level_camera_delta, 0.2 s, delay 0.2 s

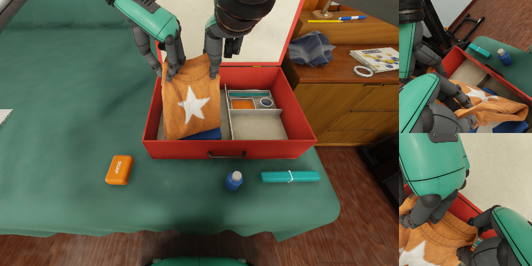R 31 210 301, 0 100 0, -5 0 100, 0, tips 16 44 122, 25 58 125, 9 56 124, -10 43 56, -22 42 51. L -77 208 299, 0 100 1, -96 0 27, 0, tips 18 -42 122, 22 -59 125, 3 -54 123, -10 -43 56, -22 -42 51. Base. Head 0 27. Camera 438, 0 83 56, 100 0 0

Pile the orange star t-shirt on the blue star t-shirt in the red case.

R500509481500510500500t503527485i495482492m497486493r500500500l501499500 L501509494500506500500t501472485i498517493m502511494r500500500l501501501 B500500500
